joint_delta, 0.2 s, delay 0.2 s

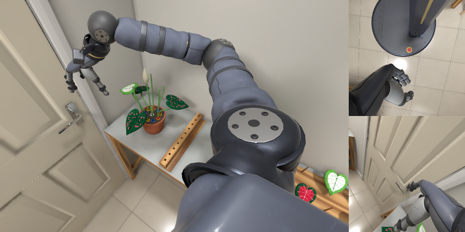R joints 73 61 -61 105 77 -69 18, 570 -263 1277, 0 4 -100, 91 41 1, 96, tips 15 -11 123, 24 105 124, 6 105 125, -10 40 66, -21 40 59. L joints -7 9 -95 11 37 -13 15, -94 308 594, -62 52 -59, -40 44 80, 21, tips 15 -29 124, 21 -64 125, 4 -65 125, -12 -65 122, -28 -67 109. Torso joints 927. Base. Head -56 49. Camera 100 -65 1635, 37 -55 -75, -83 -56 0

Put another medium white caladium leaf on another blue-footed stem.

R500504501506500500503500t500500500i500500500m500500500r500500500l500500500 L498497500494498504503501t500500500i500500500m500500501r500500500l500500500 B415500501
